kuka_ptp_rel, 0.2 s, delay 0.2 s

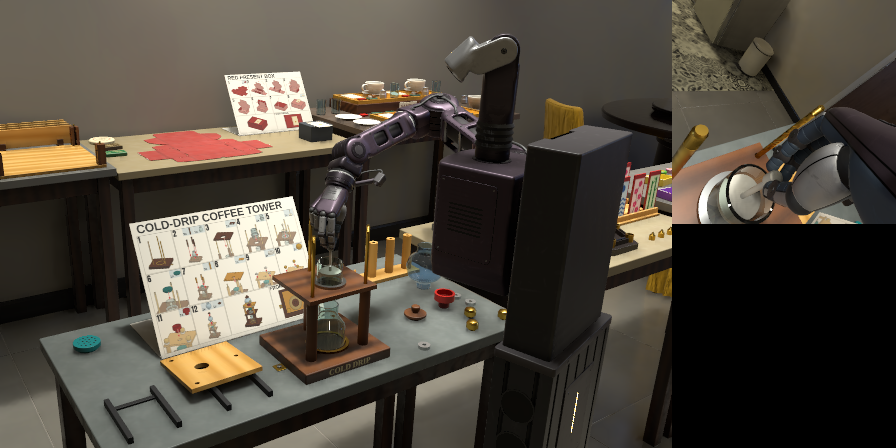R joints 107 30 -109 115 125 -38 -38, 367 56 263, -2 8 -100, -25 97 8, 6, tips 13 30 104, 20 49 105, 6 48 105, -9 35 48, -18 35 43. Torso joints 630. Base. Camera -497 1104 777, 60 -73 -33, -77 -64 3

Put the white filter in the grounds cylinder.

PTP_REL {A1 -0.08, A2 -0.44, A3 -1.22, A4 -0.04, A5 -0.05, A6 1.19, A7 -0.53}
GRIP(0.0)
SET_torso({t1 1.4})
